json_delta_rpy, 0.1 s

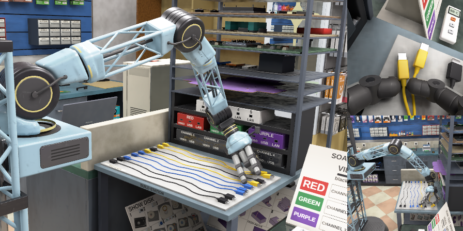R 876 -204 17, 11 -66 -74, -93 -34 16, 8, tips 0 -18 157, 30 116 164, 0 13 161, -30 116 164. Base. Camera -443 -998 579, 71 67 -23, 69 -72 3

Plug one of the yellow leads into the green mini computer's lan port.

{"arm": {"position": {"x": 0.2, "y": 0.4, "z": 0.5}, "rotation": {"roll": 0.1, "pitch": -0.2, "yaw": 0.0}, "grip": 0.00, "ring": {"ring_x": 0.0, "ring_y": 2.6, "ring_z": -2.3}}}
